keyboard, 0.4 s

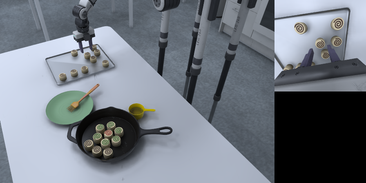R -297 771 1193, 0 100 -1, 81 0 58, 47. Base. Camera 1590, 0 68 73, 100 0 0

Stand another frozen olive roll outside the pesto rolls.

> a1 f5 w2
